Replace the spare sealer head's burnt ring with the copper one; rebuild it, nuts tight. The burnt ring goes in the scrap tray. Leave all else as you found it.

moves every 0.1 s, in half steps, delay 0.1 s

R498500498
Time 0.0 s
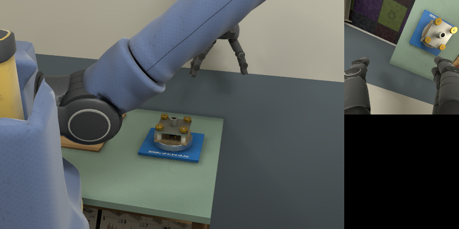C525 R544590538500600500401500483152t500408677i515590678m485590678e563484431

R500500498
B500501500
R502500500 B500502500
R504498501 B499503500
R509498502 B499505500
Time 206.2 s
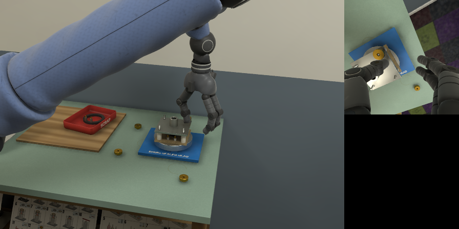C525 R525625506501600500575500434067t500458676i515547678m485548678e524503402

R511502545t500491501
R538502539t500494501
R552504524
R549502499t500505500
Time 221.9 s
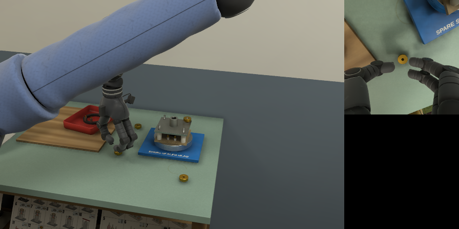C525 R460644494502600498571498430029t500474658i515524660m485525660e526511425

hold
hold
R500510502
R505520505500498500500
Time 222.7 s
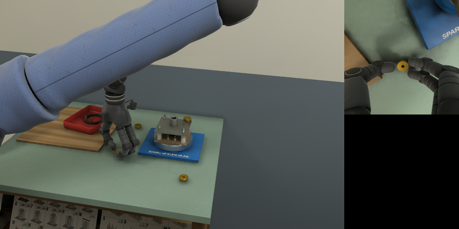C525 R461650496502600498572497431024t500476658i515523660m485523660e528516428

Rt500503500i500495500m500496500
Rt500502500i500496500m500496500
Rt500498500i500499500m500499500
Rt500501498i500498498m500499499
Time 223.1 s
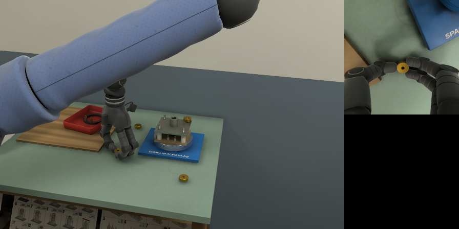C525 R461651496502600498572498431017t500479659i515518660m485519660e528517429

Rt500506496i500495497m500496498
Rt500510495i500493497m500493497
R498486498i500493497e493484495
R500468500t500507498m500493498
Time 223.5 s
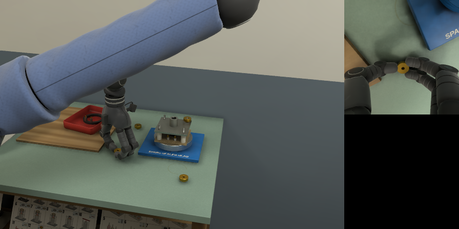C525 R461651496502600498572498431014t500481657i515517659m485518659e528517429

R509444502500496500500t500506498i500494498m500494498
R523426504500492500500
R547414509500486500500i500493498
R570416515500482500500t500508496i500493497m500493497
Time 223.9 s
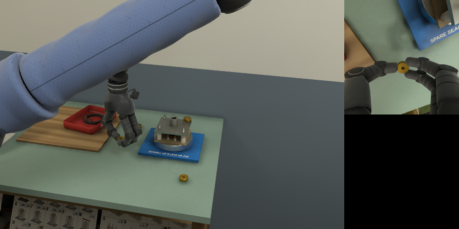C525 R465638497502600499575498434013t500481658i515517660m485517659e525509422

R589432519500476498500i500492496
R598450521500472498500t500509496i500491496m500492496
R590472521500474498500
R573490516500480498500i500492497m500492497
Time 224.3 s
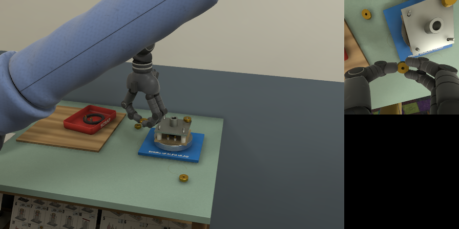C525 R485624501502600499586498449013t500481658i515516660m485517659e522501408

R547504511500486498500
R527510505500492498500t500508497i500493497m500493497
R511508502t500506497i500494497m500494497
Rt500504498i500495498m500496498
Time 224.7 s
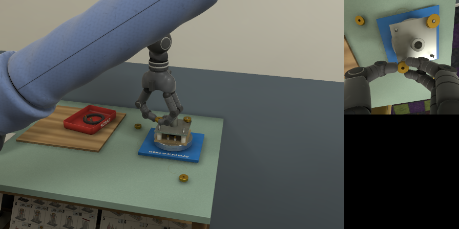C525 R494625503502600499590498457013t500481658i515516660m485517660e522500406

R498502498
Rt500504498i500496498
hold
R498504498
R498510498
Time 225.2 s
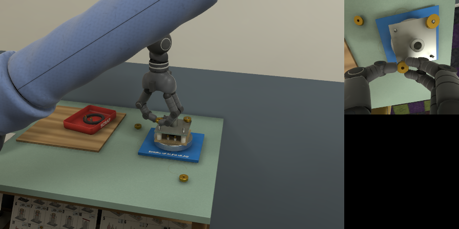C525 R495625503502600499590497457014t500480658i515516660m485517660e522500406

R498512498
R500510498
R500510498
R498512498
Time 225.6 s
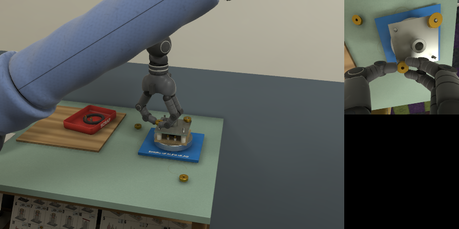C525 R494628503502600499590497457014t500480658i515516660m485517660e522501407

R498512498
R498510498
R498508498
hold
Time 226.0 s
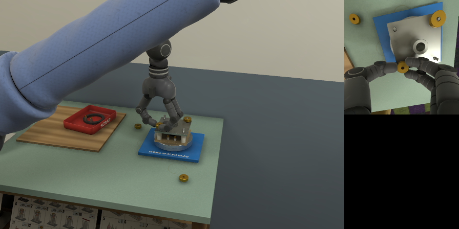C525 R495630503502600499590497457014t500480658i515517660m485517660e523502408

Rt500506498i500495498
Rt500507497i500493497m500494497
R498502498t500508497
R498502498500504500500
R498502500500516500500t500507497
R498502500500534500500e502504502
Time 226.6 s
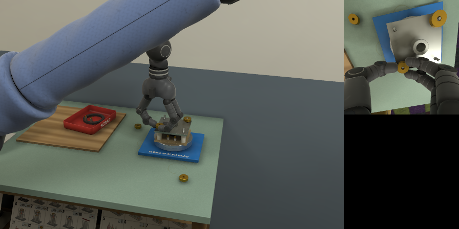C525 R495630503502600499590497456013t500481658i515516660m485517659e523503408

R498502500502554500500
R500502500502568500500
R500502500500574500500
R500502500500572500500
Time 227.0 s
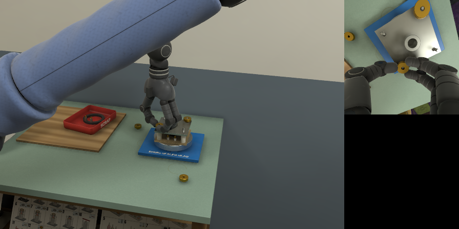C525 R495631504502600499568498427013t500481658i515516660m485517659e524504408

R500502500500564500500
R500500500500552500500
R498502500500536500500
R498500498500520500500t500504499i500496499m500497499
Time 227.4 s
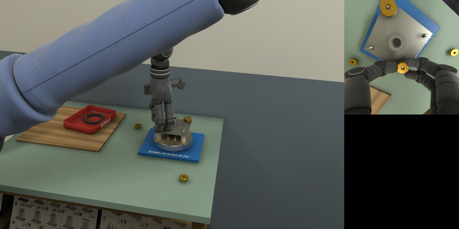C525 R495630504501600498527498404013t500481658i515516660m485517659e526507408

Rt500501500i500499500m500499500
R500496498500500500500t500499500i500501500m500501500
R499490494502492500500t500497500i500503500m500502500
R500484488502486502500t500496499i500504499m500504499
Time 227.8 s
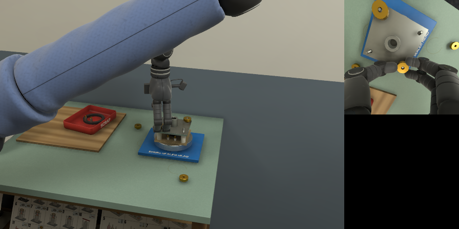C525 R495630504501600498519498402015t500480659i515517660m485518660e526508408

R502478481502484502500t500493500i500508499m500507499
R506480478502486500500t500485501i500515500m500515501
R507486476502488500500t500481508i500521513m500521514
R517494474502492502500t500478517i500521518m500521519
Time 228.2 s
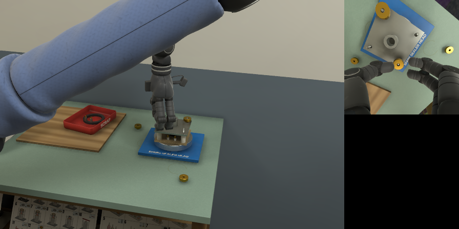C525 R496626501501600499529499404033t500470659i515526660m485526659e525505402

R540498468t500488515m500514514
R548498464t500496508i500506506
R535500458t500503502
R508504458498500498500t500507499
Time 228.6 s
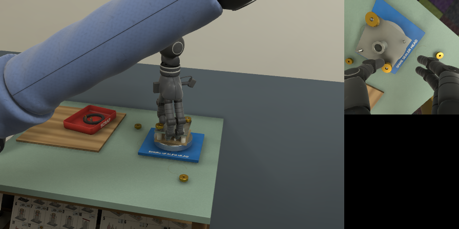C525 R503625495499600501533501406079t500446677i515547677m485547678e523503392

R478502462t500508497
R456502476
R442502493t500502499
R445502513t500498500
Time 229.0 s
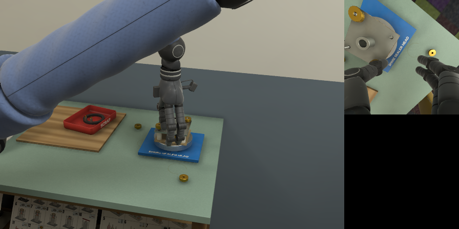C525 R501625487500600500532500405068t500457674i515548678m485547678e521501386

R463502532t500495501
R487502539t500493502
R518502537t500491502
R542502524t500491502
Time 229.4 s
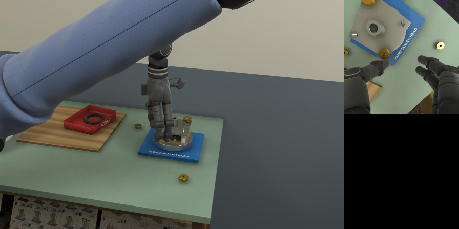C525 R493625492500600500533500406067t500458674i515548678m485547678e523503393

R558504505t500496501
R552504484t500502501
R532502467t500506501
R504500460t500508501
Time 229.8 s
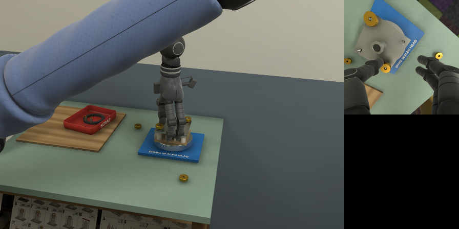C525 R503626494499600500533500406082t500444676i515548678m485547678e523503392

R478500463t500508500
R456502474t500506500
R437502492t500502500
R444502515t500497500
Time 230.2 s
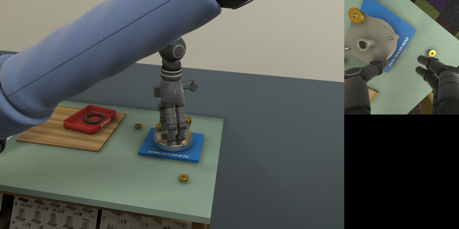C525 R501626487500600500532500405069t500456677i515548678m485547678e522501386

R463502532t500494500
R489502539t500491500
R518502537t500490500
R542502526t500491501
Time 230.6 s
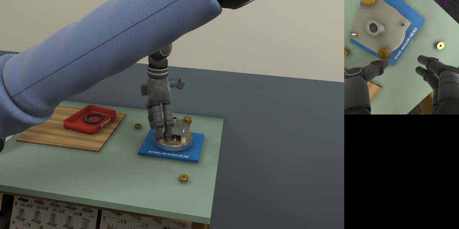C525 R493626492500600500533500406069t500457676i515548678m485547678e523503393

R556502505
R550502484
R530500467t500506500
R504500460t500508500
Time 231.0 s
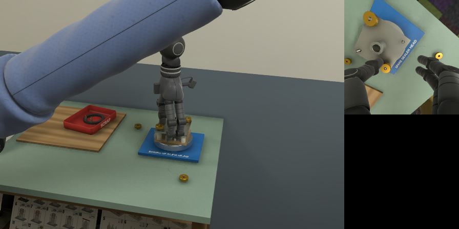C525 R503626494500600500533500406082t500443677i515548678m485547678e523503393

R478500462t500509500
R456500474t500507499
R437502492t500503500
R446502515t500498500
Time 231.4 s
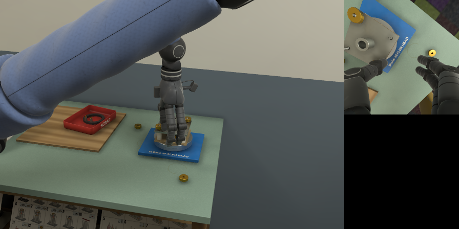C525 R501626487500600500532500405070t500455676i515548678m485547678e522501386

R463502532t500494501
R487502539t500491501
R516502538t500490501
R529502531t500491500
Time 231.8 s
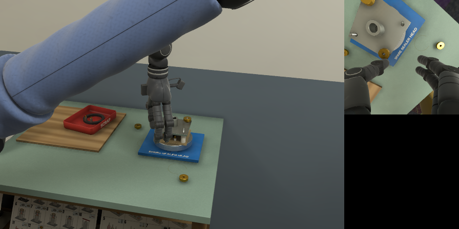C525 R493626492500600500533500406068t500457676i515548678m485547678e523503393

R518504527t500497500
R500502520
Rt500502500
Rt500503500
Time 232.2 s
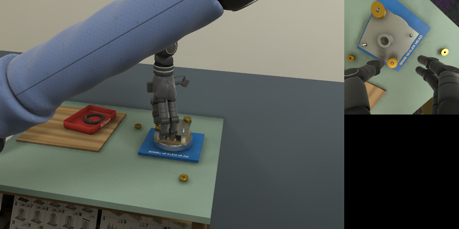C525 R497626498500600500533500406077t500448676i515548678m485547678e524504398

hold
Rt500502500
R511500492
R535500479
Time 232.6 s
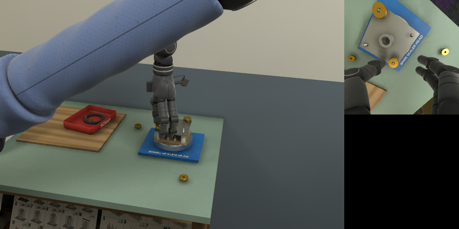C525 R497626498500600500533500406075t500450676i515548678m485547678e524504398

R546500466
R535500458
R510502457t500505500
R482502463t500505500
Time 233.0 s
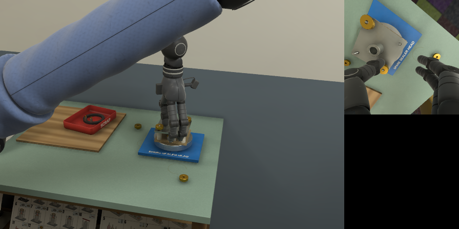C525 R505626493500600500533500405078t500447677i515548678m485547678e522502391

R460502473t500504500
R443502489
R445502509t500497500
R458502527
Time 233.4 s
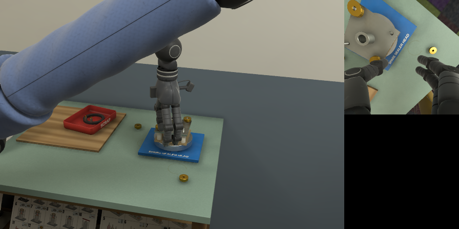C525 R499625487500600500532500405068t500457676i515548678m485547678e522501387

R471502530t500491501
R479502516t500491501
R488502511t500492501
R498500523t500499500
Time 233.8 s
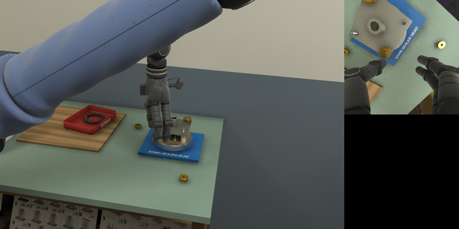C525 R492626491500600500533500406074t500451677i515548678m485547678e523503393

R513500532
R526502529
R525500522t500502500
R510496518t500501500
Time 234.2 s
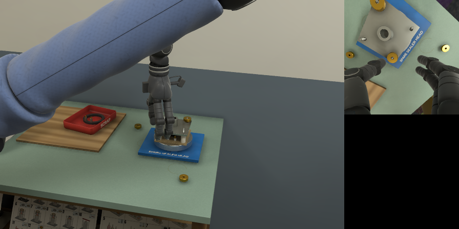C525 R495626497500600500533500406075t500450677i515548678m485547678e524504398

R496496519502494500500t500507493i500492491m500491489
R491500518502484500500t500511488i500488484m500487482
R491502516500470500500t500512484i500488485m500489485
R492504512500454498500t500511488i500490491m500490492
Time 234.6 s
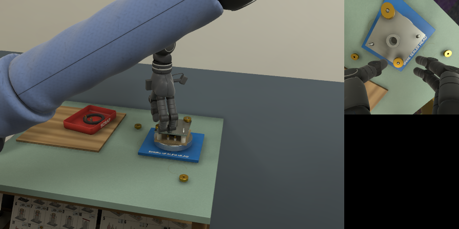C525 R496625502500600500538500408058t500457670i515539669m485538668e524504402

R493510505500442498500i500490496m500490498
R494516501502434500500i500491499m500494500
R496520499502434500500t500502500m500495500
R498520498500440500500t500505501i500496500m500496500
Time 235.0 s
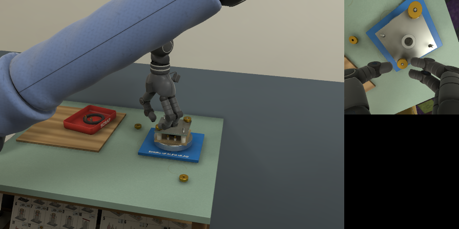C525 R495627503500600500572500431035t500469658i515527660m485526660e524503405

R498516498500450500500i500500499m500500499
R498510498500466500500t500506498i500497498m500497498
R499504496500482500500t500501500i500497500m500497500
R500502498t500508500i500490501m500489501
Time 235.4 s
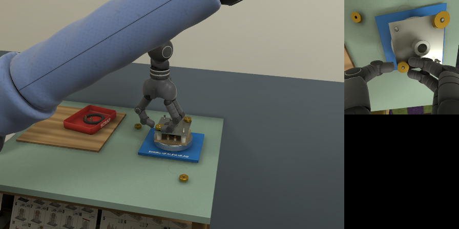C525 R494631503500600500592500462027t500474658i515523659m485524659e523503407

Rt500510501
R498500498t500510500i500501500m500495500
Rt500504496i500495496m500495496
Rt500511490i500487492m500488492
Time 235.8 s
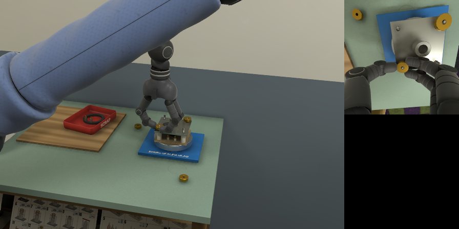C525 R495631503500600500594500465016t500480660i515518661m485518661e523503406

Rt500518486i500480489m500481489
Ri500483491m500483490
R498498498502504500500t500520489i500482492m500482491
R498498498502514500500m500482491
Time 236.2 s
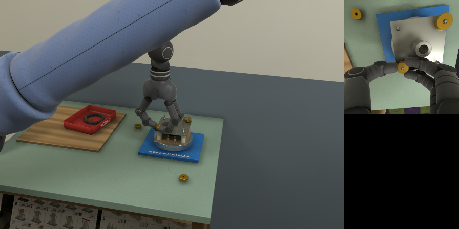C525 R495631503500600500593500464012t500481657i515515659m485516659e523503407

R498496498500532500500t500520488
R498498500500554500500t500519488i500483491
R498498500500572500500
R498498500500582502500t500517489i500485492m500484491
